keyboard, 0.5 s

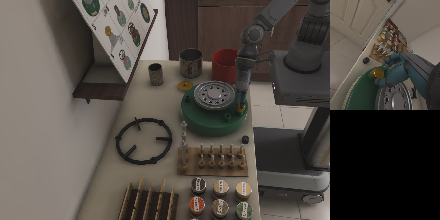R 206 648 656, 0 100 2, -41 2 -91, 39, tips 12 14 104, 20 65 105, 5 65 105. Base. Camera 775, -6 71 70, 100 9 0

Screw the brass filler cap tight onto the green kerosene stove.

> a2 f1 s1 q55
